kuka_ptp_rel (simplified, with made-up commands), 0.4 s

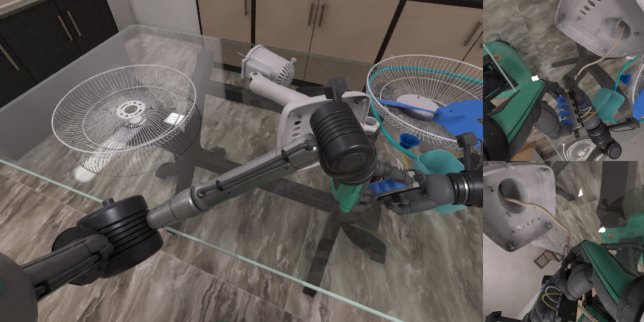R joints 29 51 -35 81 132 -78 69, 449 -166 143, -19 91 37, 15 40 -91, 0, tips 21 38 106, 19 53 108, 7 45 62, -10 43 56, -22 42 50. L joints 45 6 -57 109 35 -90 166, 415 -173 171, 22 -89 -40, -12 -43 89, 55, tips 11 -11 124, 25 -82 125, 5 -79 125, -10 -43 56, -22 -41 51. Torso joints 255. Camera 128 16 542, 62 14 -77, 20 -98 -2

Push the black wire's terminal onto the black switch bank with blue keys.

R: PTP_REL {A1 0.29, A2 -0.58, A3 0.10, A4 -1.03, A5 0.05, A6 -0.91, A7 -1.01}
L: GRIP(40.1)
